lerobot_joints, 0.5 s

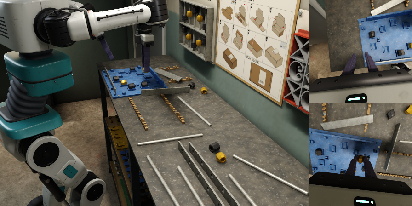R joints 98 28 -102 90 -83 82 86, 488 -119 89, -1 -1 -100, -42 -91 1, 25. L joints 99 52 -107 116 -105 62 43, 493 181 83, 34 -15 -93, -42 -91 0, 36. Torso joints 332. Base. Camera -365 -1151 552, 59 68 -43, 75 -67 -2
{"right_j1.pos": 97.9, "right_j2.pos": 27.8, "right_j3.pos": -102.4, "right_j4.pos": 90.4, "right_j5.pos": -82.6, "right_j6.pos": 81.8, "right_j7.pos": 85.8, "right_grip.pos": 20, "left_j1.pos": 98.8, "left_j2.pos": 52.0, "left_j3.pos": -106.8, "left_j4.pos": 115.8, "left_j5.pos": -104.6, "left_j6.pos": 62.2, "left_j7.pos": 43.2, "left_grip.pos": 28, "t1.pos": 331.9, "forward.pos": 0.0, "left.pos": 0.0, "turn_left.pos": 0.0}

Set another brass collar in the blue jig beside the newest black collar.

{"right_j1.pos": 94.3, "right_j2.pos": 23.3, "right_j3.pos": -103.4, "right_j4.pos": 85.0, "right_j5.pos": -84.9, "right_j6.pos": 78.9, "right_j7.pos": 85.3, "right_grip.pos": 0, "left_j1.pos": 98.7, "left_j2.pos": 52.0, "left_j3.pos": -106.8, "left_j4.pos": 115.8, "left_j5.pos": -104.6, "left_j6.pos": 62.2, "left_j7.pos": 43.1, "left_grip.pos": 28, "t1.pos": 331.9, "forward.pos": 0.0, "left.pos": 0.0, "turn_left.pos": 0.0}
